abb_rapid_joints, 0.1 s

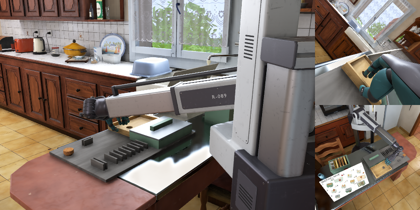R joints -52 77 255 -62 -88 97, 631 450 51, 26 -34 -90, 73 -54 42, 30, tips 15 25 122, 21 70 123, 4 70 123, -13 71 120, -28 72 108. Torso joints 696. Base. Camera -692 563 550, 93 -21 -29, -22 -98 0
MoveAbsJ [-52.2,76.8,255.2,-61.5,-88.0,97.3], vmax, fine, tool0;
g_MoveTo 29.6;
Set_thumb [15.0,25.3,121.7];
Set_index [20.7,69.6,123.2];
Set_middle [3.8,70.2,123.1];
Set_ring [-12.8,70.7,119.5];
Set_little [-27.9,72.4,107.6];
Set_torso [696.4];
Set_base [0.0,0.0,0.0];

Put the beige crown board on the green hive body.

MoveAbsJ [-52.2,75.6,258.5,-61.5,-87.4,98.3], vmax, fine, tool0;
Set_thumb [15.1,25.1,121.7];
Set_index [20.7,69.1,122.6];
Set_middle [3.8,69.5,122.3];
Set_ring [-12.8,69.9,119.5];
Set_little [-27.8,71.7,107.6];
